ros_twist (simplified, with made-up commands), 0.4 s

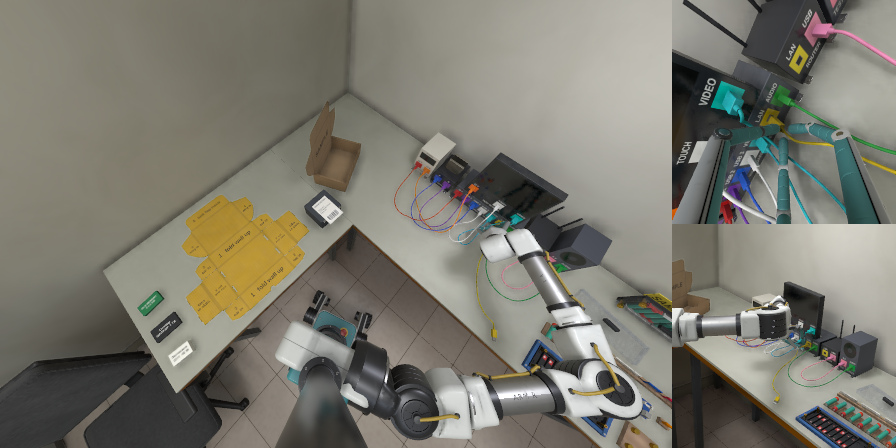R 737 -450 41, 66 -30 -69, -62 28 -73, 15, tips 0 -14 199, 12 7 200, -12 6 199. Base. Camera 159 14 933, 34 16 -93, 42 -91 -1

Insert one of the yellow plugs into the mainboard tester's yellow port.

twist: {linear: {x: 0.000, y: 0.000, z: 0.000}, angular: {x: 0.00, y: 0.00, z: 0.00}}
gripper: {position: 0.005}
thumb: {thumb_x: 0.000, thumb_y: 0.000, thumb_z: 0.000}
index: {index_x: -0.017, index_y: -0.010, index_z: 0.000}
middle: {middle_x: 0.017, middle_y: -0.006, middle_z: 0.001}
cmd_vel: {linear: {x: 0.000, y: 0.000}, angular: {z: 0.000}}
